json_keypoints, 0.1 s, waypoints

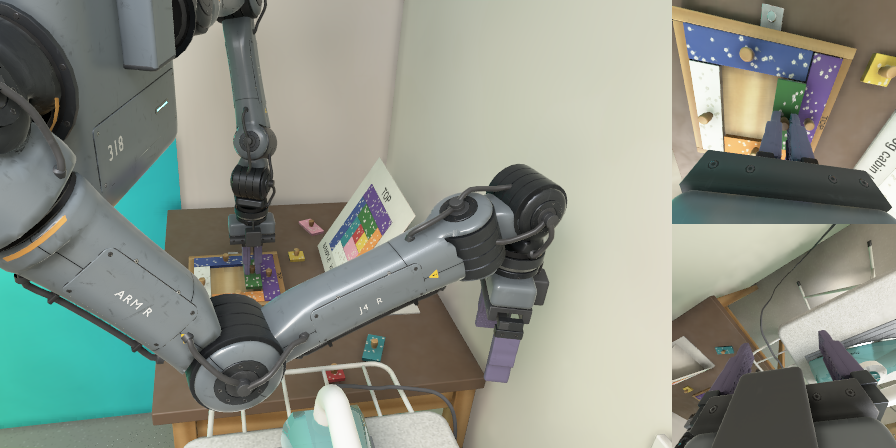R 526 4 274, 0 0 -100, 0 -100 0, 94. L 104 467 40, 0 -1 -100, 95 30 0, 12. Base. Camera 354 -618 782, -6 87 -49, 99 10 6
{"right": {"points": [525.3, 4.0, 394.4, 525.7, 61.2, 274.5, 525.6, -52.8, 274.3]}, "left": {"points": [104.6, 467.4, 160.1, 119.8, 471.7, 40.1, 89.0, 461.9, 40.2]}, "base": [0.0, 0.0, 0.000]}

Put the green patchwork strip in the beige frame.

{"left": {"points": [103.9, 466.0, 158.1, 113.6, 468.8, 38.1, 94.3, 462.5, 38.2]}, "base": [-0.1, -0.5, 0.000]}
